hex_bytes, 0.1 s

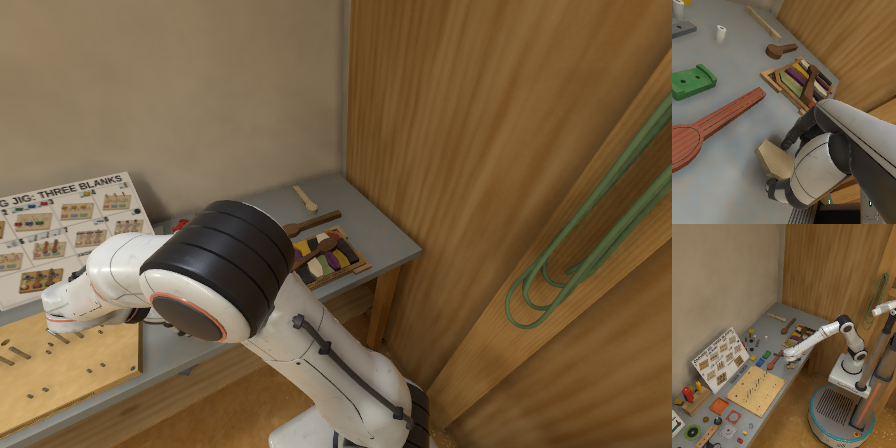R -351 654 351, 0 100 0, 76 0 66, 34, tips 21 28 176, 22 105 178, 9 62 105, -14 57 94, -30 56 84. Base. Camera 671, 0 66 75, 100 0 0

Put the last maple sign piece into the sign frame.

800800800800800800CD380080D8008007EF800800800800800800800800800800800800800
